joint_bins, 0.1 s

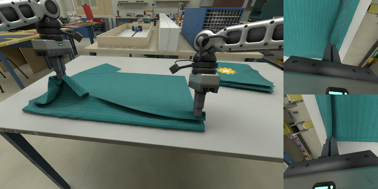R joints 118 25 -123 83 -44 92 -44, 421 -140 855, -41 0 -91, 91 -2 -41, 3. L joints 115 42 -109 61 110 -109 -74, 499 346 921, -20 1 -98, -98 2 20, 3. Torso joints 233. Base. Head 6 36. Camera 127 9 1123, 81 8 -58, 10 -100 0

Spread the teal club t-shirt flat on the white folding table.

125 126 128 122 129 131 125 8 122 121 128 115 127 130 122 9 128 128 128 128 128 128
